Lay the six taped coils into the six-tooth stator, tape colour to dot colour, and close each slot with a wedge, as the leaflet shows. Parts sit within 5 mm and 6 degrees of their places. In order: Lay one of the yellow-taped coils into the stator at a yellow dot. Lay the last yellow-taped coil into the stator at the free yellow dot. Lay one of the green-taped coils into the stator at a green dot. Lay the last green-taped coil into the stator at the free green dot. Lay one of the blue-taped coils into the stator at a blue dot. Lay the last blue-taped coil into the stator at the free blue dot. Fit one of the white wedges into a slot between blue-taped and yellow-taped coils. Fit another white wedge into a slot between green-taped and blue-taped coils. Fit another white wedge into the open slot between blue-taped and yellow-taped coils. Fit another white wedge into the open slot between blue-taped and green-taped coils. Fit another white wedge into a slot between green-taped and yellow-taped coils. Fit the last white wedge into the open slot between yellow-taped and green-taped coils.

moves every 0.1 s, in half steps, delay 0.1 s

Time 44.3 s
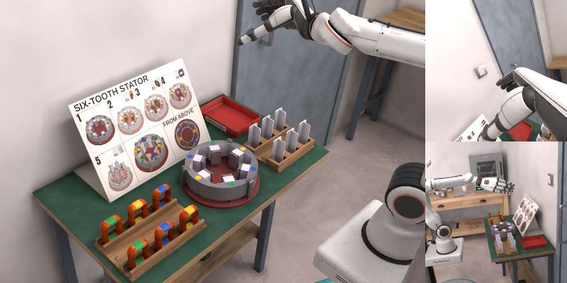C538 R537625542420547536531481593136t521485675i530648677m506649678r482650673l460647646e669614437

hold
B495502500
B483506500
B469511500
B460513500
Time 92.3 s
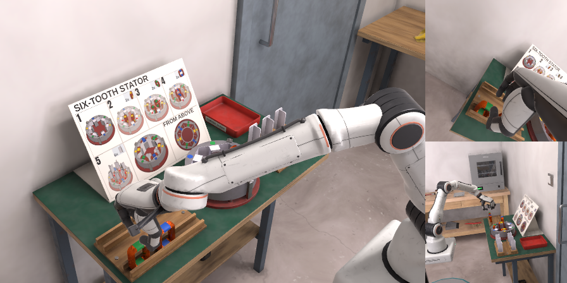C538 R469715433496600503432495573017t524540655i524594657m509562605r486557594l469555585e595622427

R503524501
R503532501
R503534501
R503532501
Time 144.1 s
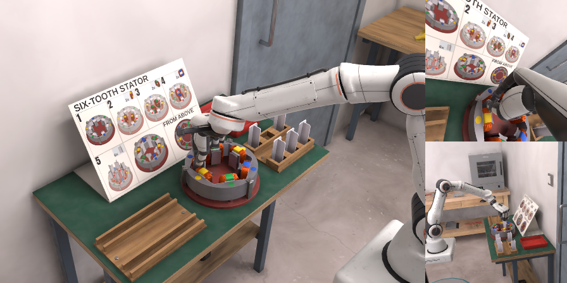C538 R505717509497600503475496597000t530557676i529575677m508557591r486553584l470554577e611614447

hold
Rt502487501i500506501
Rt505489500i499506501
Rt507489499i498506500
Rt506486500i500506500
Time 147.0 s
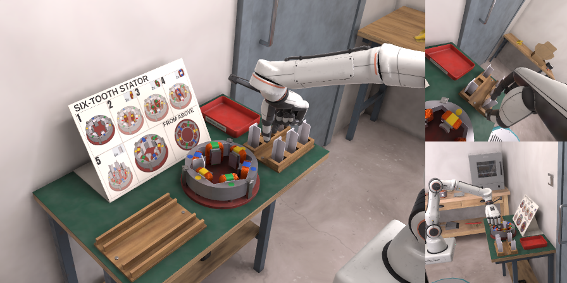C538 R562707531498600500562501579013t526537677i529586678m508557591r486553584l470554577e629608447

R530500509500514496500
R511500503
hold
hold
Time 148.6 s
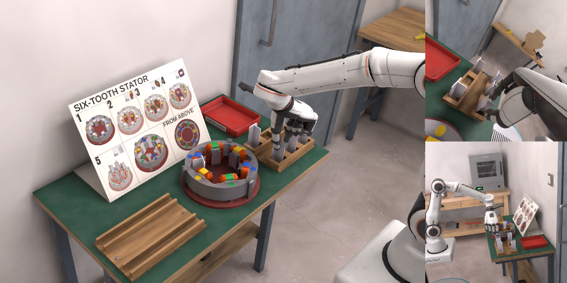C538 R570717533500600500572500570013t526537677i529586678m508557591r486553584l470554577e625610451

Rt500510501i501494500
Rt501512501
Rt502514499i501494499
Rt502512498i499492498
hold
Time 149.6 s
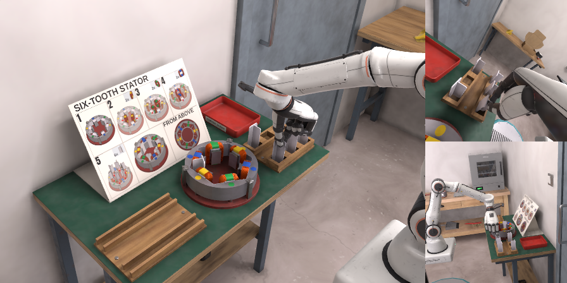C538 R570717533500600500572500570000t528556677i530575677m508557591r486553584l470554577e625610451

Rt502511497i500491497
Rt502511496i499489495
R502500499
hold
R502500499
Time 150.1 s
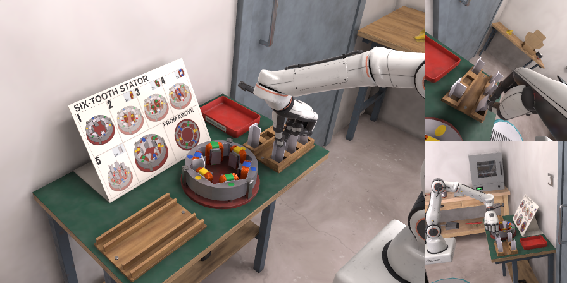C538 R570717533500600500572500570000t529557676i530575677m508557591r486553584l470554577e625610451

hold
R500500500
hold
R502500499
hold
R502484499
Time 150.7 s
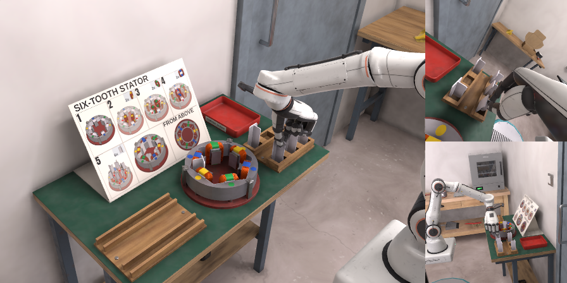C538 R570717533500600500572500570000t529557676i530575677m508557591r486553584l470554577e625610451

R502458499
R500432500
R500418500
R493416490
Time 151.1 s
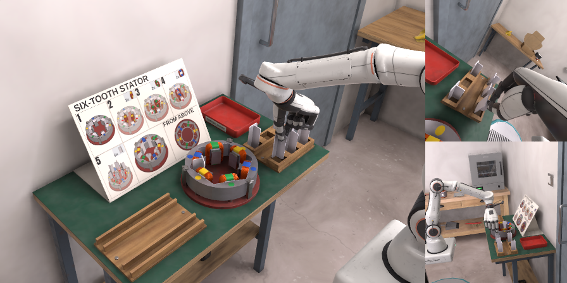C538 R570709533500600500572500570000t529557676i530575677m508557591r486553584l470554577e628609449

R478422476
R456442456
R436478437
R425502424
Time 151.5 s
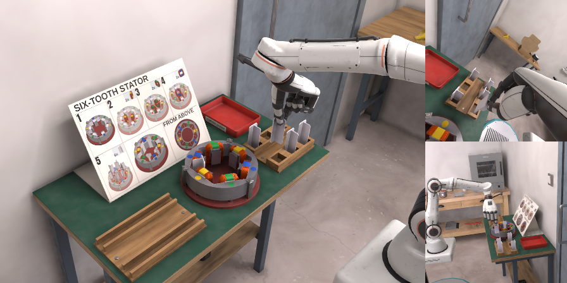C538 R565693528499600500572500570000t529557676i530575677m508557591r486553584l470554577e630608446

R421510422
R421508422
R421510422
R434510433
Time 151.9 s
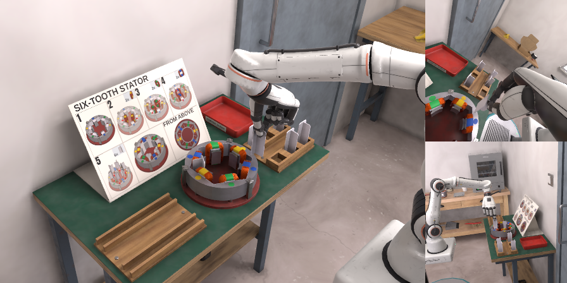C538 R548694511500600501572499570000t529557676i530575677m508557591r486553584l470554577e621610446

R451508447
R470504466
R487500484
hold
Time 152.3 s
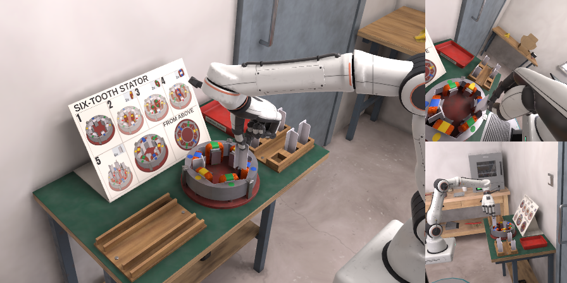C538 R536696499501600500572499570000t529557676i530575677m508557591r486553584l470554577e614613445

hold
hold
hold
hold
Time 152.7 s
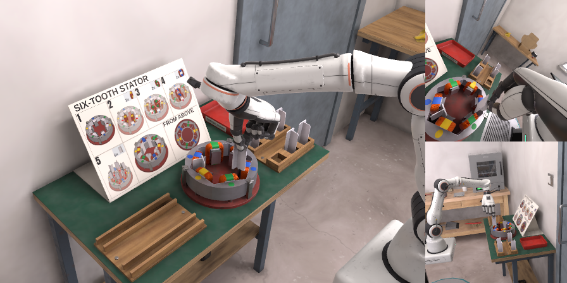C538 R536696499500600500572500570000t529557676i530575677m508557591r486553584l470554577e613613445

hold
R504498503
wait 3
R503506496501506502500
R502514495503510501500
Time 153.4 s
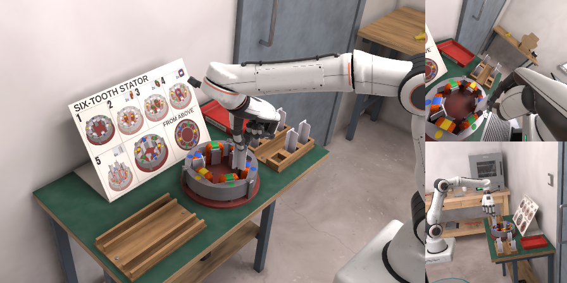C538 R536696499500600499572500570000t529557676i530575677m508557591r486553584l470554577e614613445

R501520497
R502518499500502500500
R503514501
R503510501
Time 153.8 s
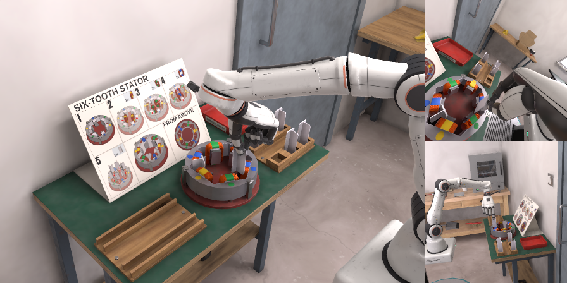C538 R536700498500600501575500566000t529557676i530575677m508557591r486553584l470554577e612613445

R501506502
R501502502
R501502502
R503504501
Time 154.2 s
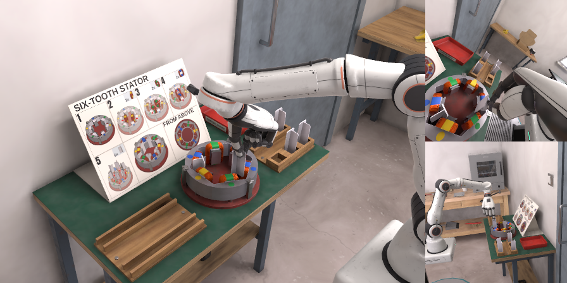C538 R536701499500600500575500566000t529557676i530575677m508557591r486553584l470554577e611614446

R504506498
R504506498
hold
hold
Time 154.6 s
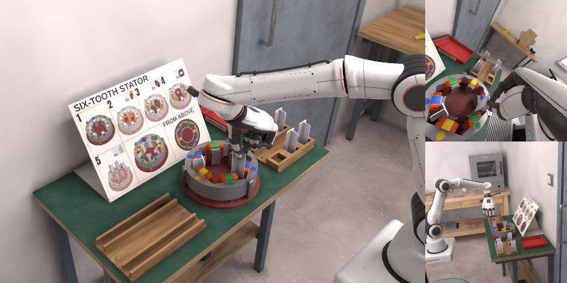C538 R536703499500600500575500566000t529557676i530575677m508557591r486553584l470554577e611614446

hold
R505520502499500503500
R505542502497500504500
R505550502
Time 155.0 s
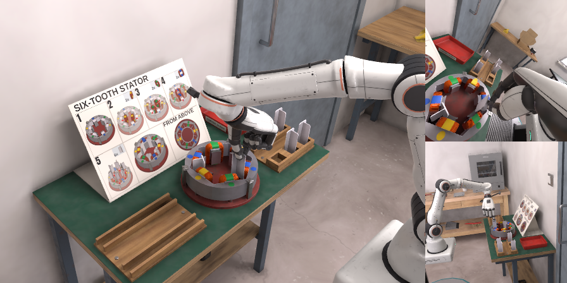C538 R536705499499600500575500566000t529557676i530575677m508557591r486553584l470554577e611614446

R505546502497500504500
R503534501
R504522500
R503510501
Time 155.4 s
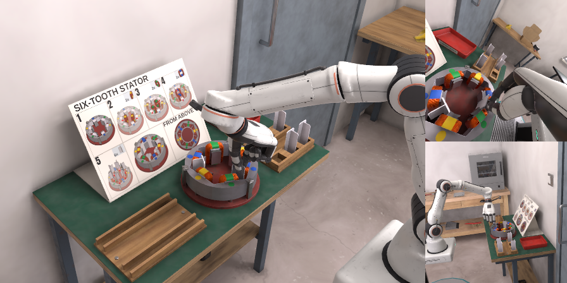C538 R536715499497600498575503566000t529557676i530575677m508557591r486553584l470554577e609615447

hold
hold
Rt503489500i500506501
Rt506491499i499506501
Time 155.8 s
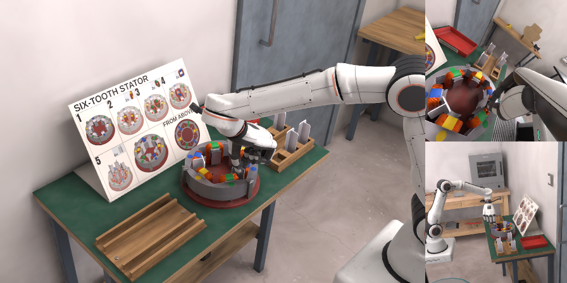C538 R536717499497600499575503566000t529557676i530575677m508557591r486553584l470554577e609615447

Rt509492498i499506500
Rt501493500i500506500
Rt495496501i500506500
Rt490499502i501504500
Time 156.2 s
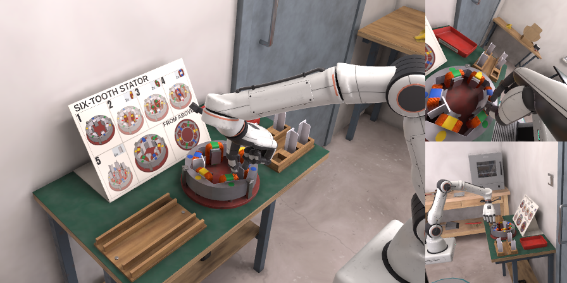C538 R536717499497600498575503566001t535547675i529581677m508557591r486553584l470554577e609615447

Rt488506501i501501500
Rt489509500
Rt497504501i500500501
Rt505497500
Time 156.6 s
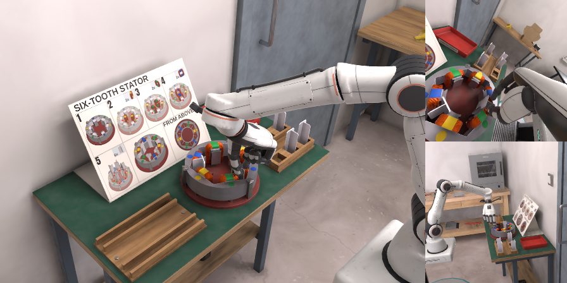C538 R536717499497600498575503566000t522550676i530585677m508557591r486553584l470554577e609615447

Rt508495500i499501501
Rt506496500i499503501
R502496499i499504501
R503476501t503497500i500505501
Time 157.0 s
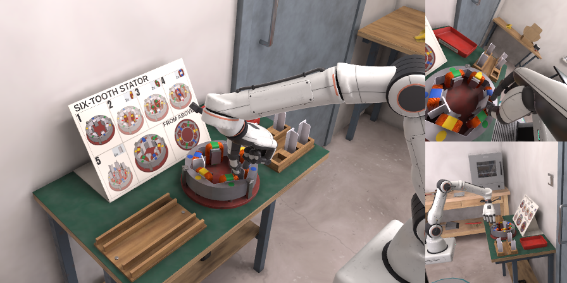C538 R536717499497600499575503566002t528548677i529584677m508557591r486553584l470554577e609615447

R508454507500498500500t502498500i501504501
R532450530t500499500i501499500
R556462554
R573480572501498497500t498500500
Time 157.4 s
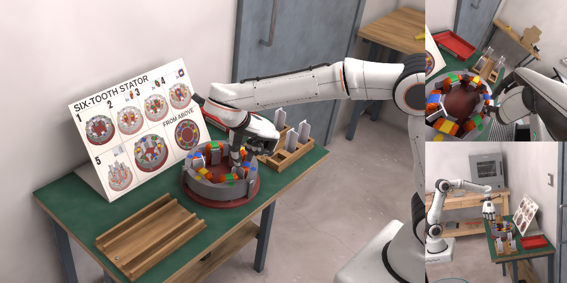C538 R539709502497600499574503567006t530545677i530589679m508557591r486553584l470554577e613613446

R581492579
R583498578502498499500
R586498583504498498500
R586498583503498496500
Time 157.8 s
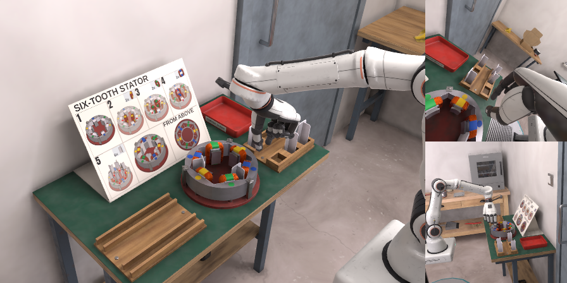C538 R555707518498600498573503568005t529545677i530587678m508557591r486553584l470554577e623610448

R582500581503498496500
R580498577504498498500
R576498573504498498500
R557498555
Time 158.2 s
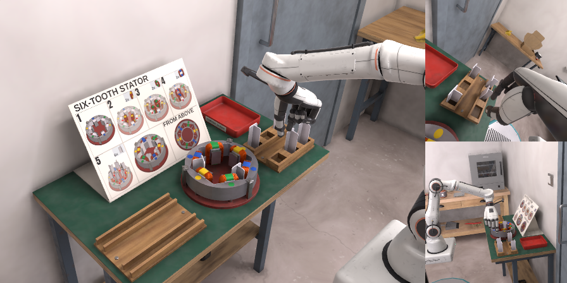C538 R573707536499600498572502569005t529545677i530587678m508557591r486553584l470554577e629609449

R538500536
R518500517504500498500
R507498505
hold
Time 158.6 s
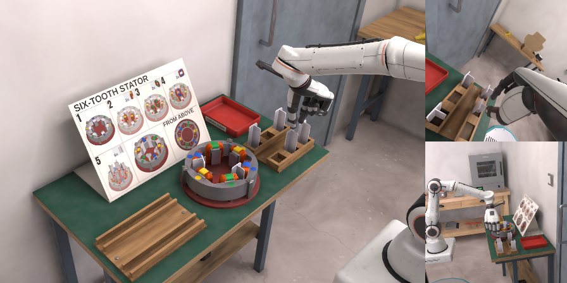C538 R582707545499600499571501570005t529545677i530587678m508557591r486553584l470554577e632608450

hold
hold
hold
R502514499
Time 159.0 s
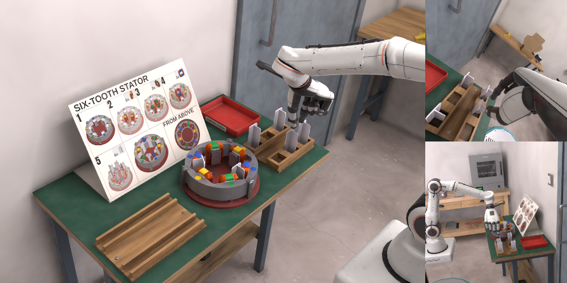C538 R582707545500600500571500570005t529545677i530587678m508557591r486553584l470554577e632608450

R500528500
R500534500
R502532499
R501532497
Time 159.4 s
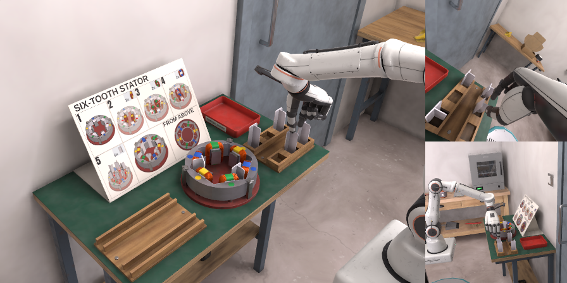C538 R582712545500600500572500570005t529545677i530587678m508557591r486553584l470554577e630609451

R501526497
R500514500
hold
R502498499
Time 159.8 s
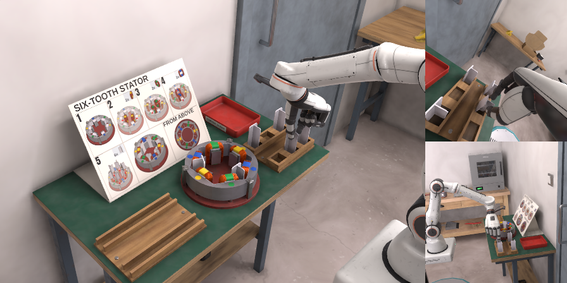C538 R582717545500600500571500570005t529545677i530587678m508557591r486553584l470554577e628609453

hold
hold
hold
Rt500512500i500494500
hold
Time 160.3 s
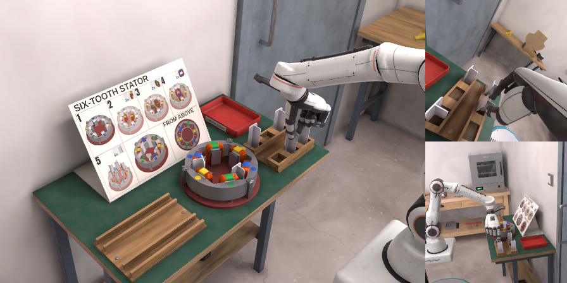C538 R582717545500600500572500570005t529545677i530587678m508557591r486553584l470554577e629609453

Rt500510499i500493499
Ri499491498
hold
Ri499493498
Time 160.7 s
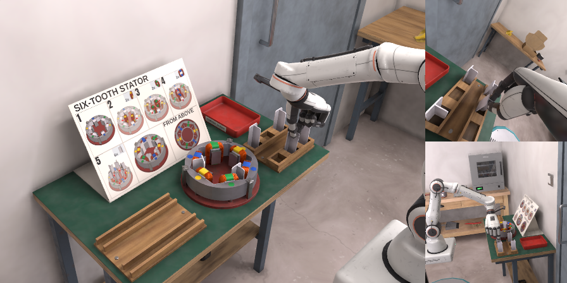C538 R582717545500600500572500570000t529557676i530578678m508557591r486553584l470554577e629609453

Ri500491497
Rt501504499i500491496
Rt501506498
Rt502509498
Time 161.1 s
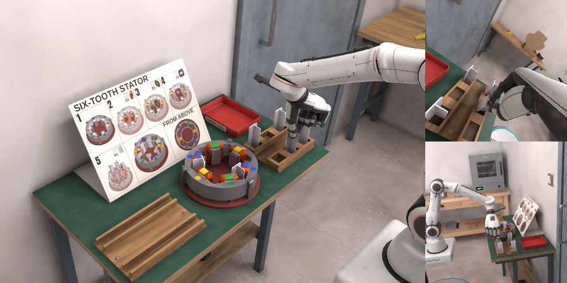C538 R582717545500600500572500570000t528555677i530574677m508557591r486553584l470554577e629609453

Rt502512497
hold
R502494499
R502472499
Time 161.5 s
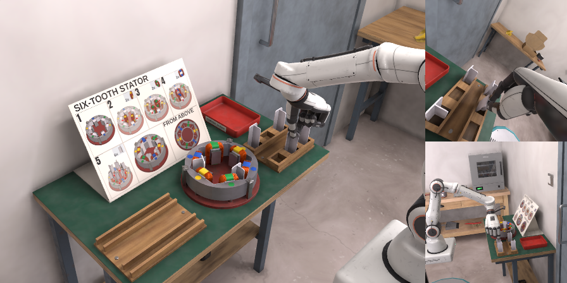C538 R582717545500600500571500570000t529557677i530575677m508557591r486553584l470554577e629609453

R502446499
R502424499
R499418498500498500500
R484416491500486500500
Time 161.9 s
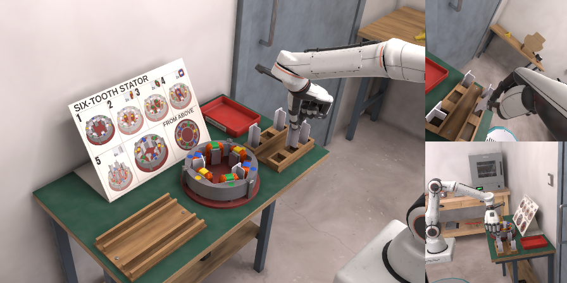C538 R582707545500600500572500570000t529557677i530575677m508557591r486553584l470554577e631608450

R465428478499474498500
R447456465499462498500
R434486458500452500500
R430502454501448502500
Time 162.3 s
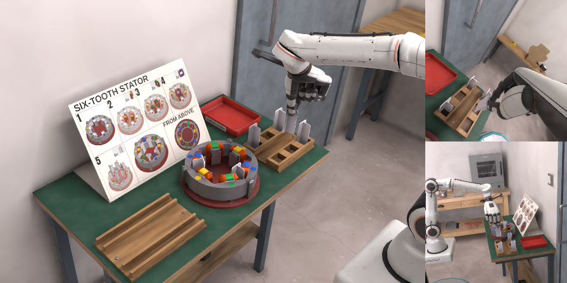C538 R575693540500600500558500582000t529557677i530575677m508557591r486553584l470554577e636607444

R430506454499446503500
R428508455499446503500
R428508455499448503500
R430508454499448503500
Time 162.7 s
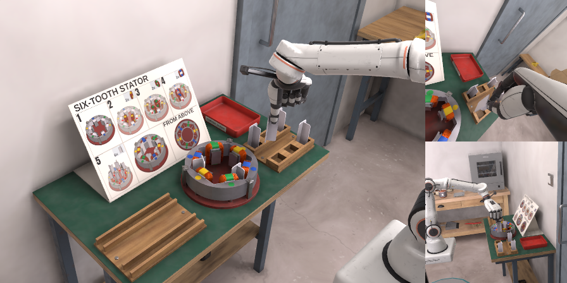C538 R559694531501600500521499598000t529557677i530575677m508557591r486553584l470554577e639606440

R432506455499448503500
R441504462499454503500
R455504472498466505500
R478502485498482505500
